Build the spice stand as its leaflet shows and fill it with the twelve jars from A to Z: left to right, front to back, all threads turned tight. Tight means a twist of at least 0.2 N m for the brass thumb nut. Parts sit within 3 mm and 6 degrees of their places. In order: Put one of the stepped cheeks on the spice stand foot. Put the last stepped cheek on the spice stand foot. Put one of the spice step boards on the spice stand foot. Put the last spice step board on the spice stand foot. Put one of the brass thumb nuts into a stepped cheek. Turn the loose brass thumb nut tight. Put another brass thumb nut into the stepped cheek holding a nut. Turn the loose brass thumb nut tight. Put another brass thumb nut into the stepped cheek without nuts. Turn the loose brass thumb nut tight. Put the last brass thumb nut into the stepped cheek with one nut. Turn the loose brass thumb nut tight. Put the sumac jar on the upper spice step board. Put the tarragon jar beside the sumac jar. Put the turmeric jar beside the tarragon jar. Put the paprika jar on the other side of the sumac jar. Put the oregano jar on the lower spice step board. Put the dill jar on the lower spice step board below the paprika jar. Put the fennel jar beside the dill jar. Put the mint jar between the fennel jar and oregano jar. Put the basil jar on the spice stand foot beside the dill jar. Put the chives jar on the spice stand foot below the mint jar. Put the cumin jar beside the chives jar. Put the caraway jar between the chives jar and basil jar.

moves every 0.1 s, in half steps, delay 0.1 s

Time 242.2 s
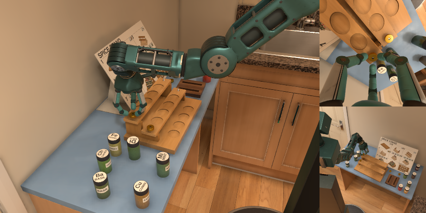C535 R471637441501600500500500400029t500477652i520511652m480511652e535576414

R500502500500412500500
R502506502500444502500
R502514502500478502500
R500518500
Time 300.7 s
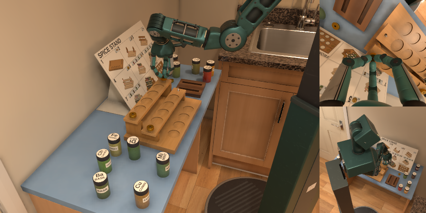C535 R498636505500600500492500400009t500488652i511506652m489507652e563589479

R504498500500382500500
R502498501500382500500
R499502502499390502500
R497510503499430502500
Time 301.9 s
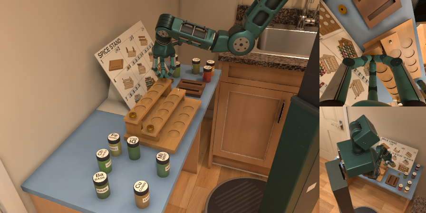C535 R498637505499600500495500400008t500487653i510506651m489506652e561587479

R501496503501524498500
R502494501501462498500t500500499
R503494499501414498500t500499499
R505498498501388498500
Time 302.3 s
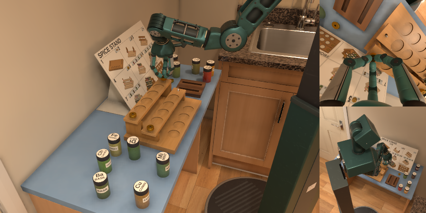C535 R498636505500600500484500401009t500489652i512507652m488507652e561587479

R504498500500384500500t500499500
R501500503499382502500
R498502504499390502500
R499510502501430503500
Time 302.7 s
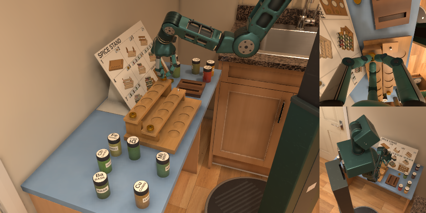C535 R499636505501600500568499427011t500488652i512507653m487507653e574594480

R500518500502480501500
R503516499500542500500
R502514501499588497500
R501512503499614497500
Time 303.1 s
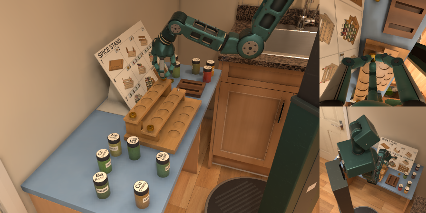C535 R499637505499600500569501428010t500487652i513507653m489506651e573593479

R501512503501620498500t500502500i501500500m497502502
R501512503501622498500t500503501
R501510503502614496500i501500501
R502502501502576496500m499500501
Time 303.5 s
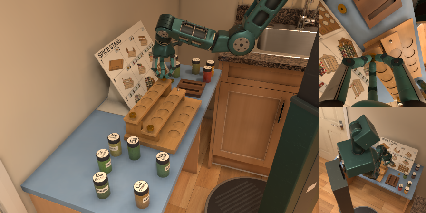C535 R498637505499600499494499400010t500489653i513508653m488507651e561587479

R502496501502524496500
R503494499501462498500t500498499
R503494499501414498500
R504496500500388500500t500497499
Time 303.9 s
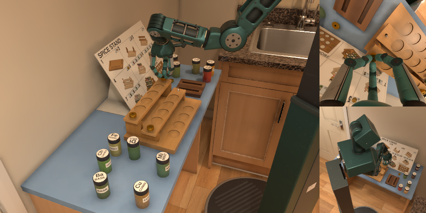C535 R498636505500600500484500401011t500489653i514508654m488507652e561587479

R504498502500382500500t500499500
R501500503500384500500
R499502502500390500500t500501500
R499510502499428502500
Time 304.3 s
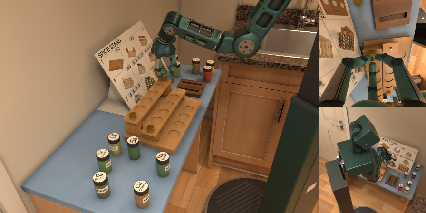C535 R499636505501600500568500427012t500487652i514508654m488507652e574593480

R502518501499480502500
R502516501500542500500
R503512499501590498500
R503512499499614497500t500500501
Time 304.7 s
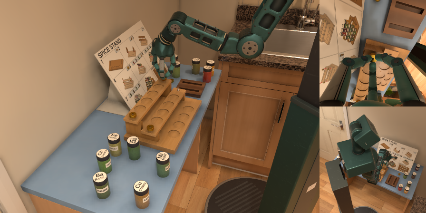C535 R498637505500600500575500434011t500488652i514508654m487507652e574594480

R503512499499620497500
R503512499501622498500t500501501m499500501
R503510499501614498500
R503502499501574498500
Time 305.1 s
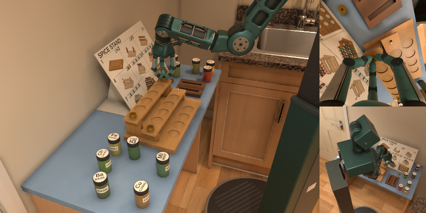C535 R498637506499600500494500400011t500489652i514508654m487507653e561587479

R503494499499524497500
R501494498499462497500
R503494499501414498500
R504498500500388500500
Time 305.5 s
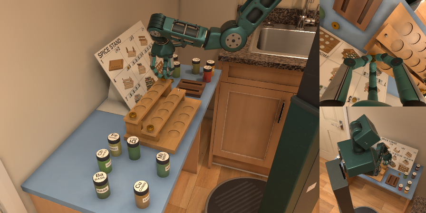C535 R498636505500600499493499400012t500488653i514508654m487508653e563589479

R504498502500384500500
R501500503500384500500
R499502502502390501500
R499510502501428503500
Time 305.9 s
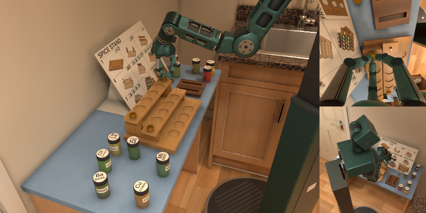C535 R499636505501600500568499426011t500489653i514508654m487508653e574594480

R502518501499478502500
R503514499498542499500
R503514499498590499500
R501514498499614497500
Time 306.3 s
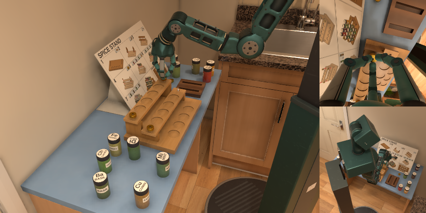C535 R498637505499600500569500428011t500489653i513508654m487508653e573593479

R503512499499620497500
R503512499501622498500
R502510501502614496500
R502502501502576496500
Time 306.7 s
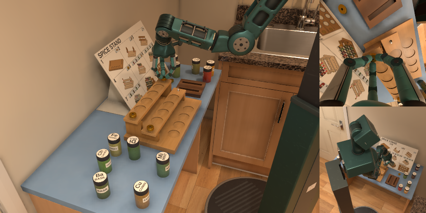C535 R498637505499600500505500400011t500489653i514508654m487508653e564589479

R502494501499524497500
R503494499499462497500
R502494501501414498500
R504498500500388500500
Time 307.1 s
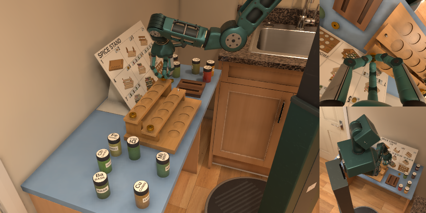C535 R498636505501600499492500400011t500489653i514508654m487508653e563589479

R504498502500382500500
R502500501500382500500
R499500502499390502500
R499500502501430503500
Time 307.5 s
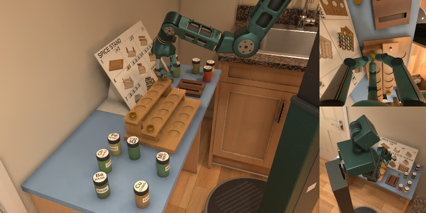C535 R499636505501600500568499427011t500489653i514508654m487508653e574594480

R499500502501472503500
hold
hold
hold
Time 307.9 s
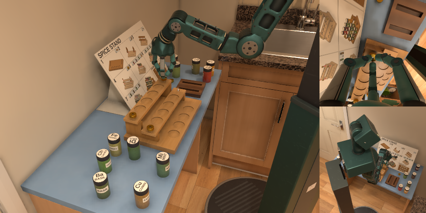C535 R498636505500600500582500443011t500489653i514508654m487508653e575594480

hold
Rt500499500i497498499m503498500
hold
Rm502499499
hold
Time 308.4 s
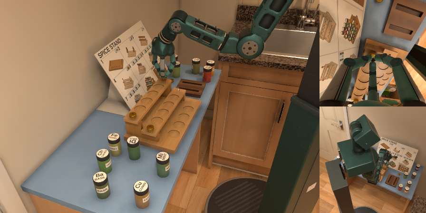C535 R498636505500600500582500443008t500488653i511506653m489506653e575594480

Rt500500499
hold
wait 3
R500510500
R500518500500508500500
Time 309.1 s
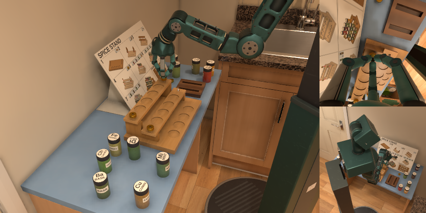C535 R498636505500600500582500443008t500488652i511506653m489506652e575594480

R503516499499546497500
R501514498499588497500m501500500
R500514500501612498500m502499500
R498514499500618500500t500501500m503498500
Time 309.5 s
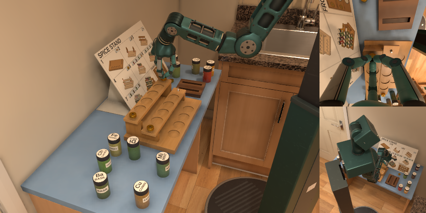C535 R499637505500600500553500415007t500487652i509505651m490506651e572593479

R498514499500620500500
R499512502501612498500t500502501
R501504503502574496500
R501496503502524496500
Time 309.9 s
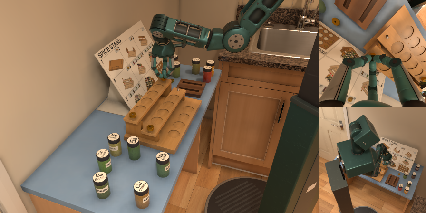C535 R498637505499600500475500403004t500489653i509505652m492505652e559586479

R500494500499460497500t500499499m497502501
R503496499498412499500t500497499
R505496498500388500500
R504498500501384503500t500500499m499500500
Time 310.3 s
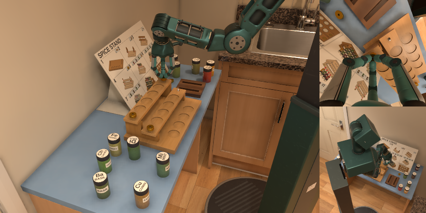C535 R499636505501600500523499403008t500487652i510506653m489506652e566590479

R500500500499382502500t500501500
R499502502500390500500
R497510503501428503500
R499518502499478502500
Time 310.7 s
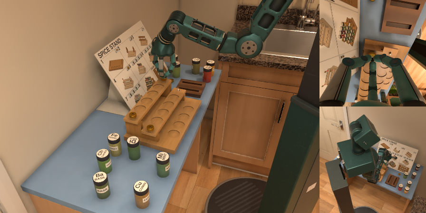C535 R499636505501600500579500439008t500488652i510506653m489506652e574594480

R503516499500542500500
R503516499499590497500m500500501
R500514500499614497500m500500501
R500514500501620498500t500501500m501500501
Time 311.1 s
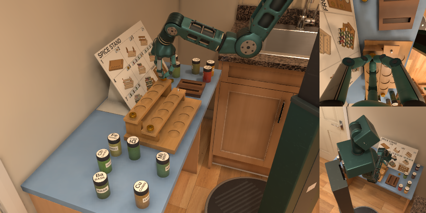C535 R499637505500600499545499411006t500487653i509505651m490506651e570592479

R500514500501622498500
R500512500501614498500t500502500
R501504503501576498500t500503499
R501496503502526496500
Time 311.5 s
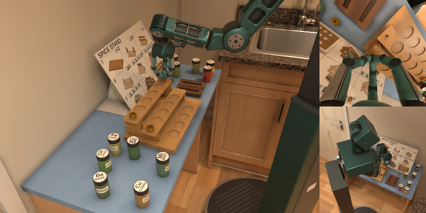C535 R498637505499600499475499403005t500487653i509505652m491505652e559586479

R502494501501462498500t500501499m498501501
R503496499501412498500m496502501
R504498500500388500500t500499500m498501500
R504498502500384500500
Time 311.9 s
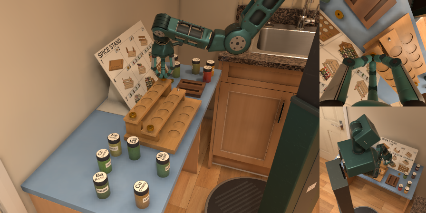C535 R498636505501600499523499403007t500489652i510506653m489506653e566590479

R502498501500382500500
R499502502501390503500
R499510502501430503500
R501518503499480502500
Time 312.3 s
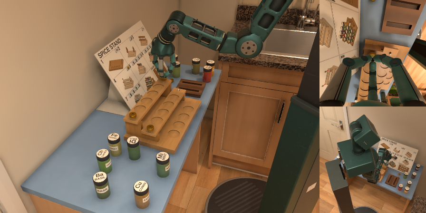C535 R498637505500600501581500441007t500488652i510506652m489506652e575594480

R502516501500542500500
R503516499498590499500m501500501
R500514500499614497500m501499501
R500514500499620497500i502501501
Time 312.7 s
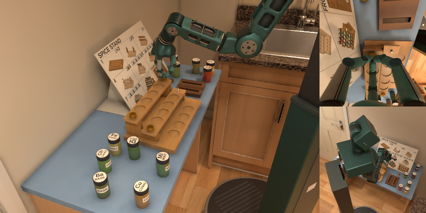C535 R499637505499600499545500411006t500488652i509505652m490506652e570592479

R500514500501620498500m499500501
R501512503502614496500t500501500m498501501
R501504503502576496500
R501496503502526496500
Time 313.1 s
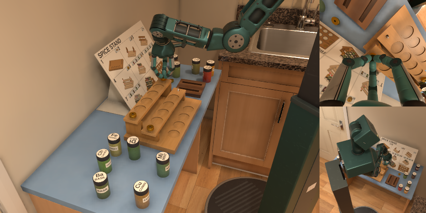C535 R498637505499600499475499403006t500488653i509505651m490506652e559586479

R502494501501462498500
R502496501501414498500
R504498500500388500500
R504498500500382500500
